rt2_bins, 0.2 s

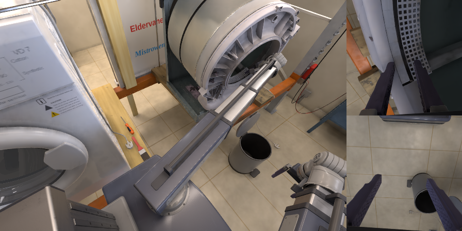R 469 -61 824, 0 0 -100, 5 100 0, 80. L 845 458 867, 22 53 -82, 9 83 55, 34. Camera 2 62 1515, 34 50 -80, 83 -56 0

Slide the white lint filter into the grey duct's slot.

0 128 128 128 128 128 128 0 128 126 130 131 127 128 126
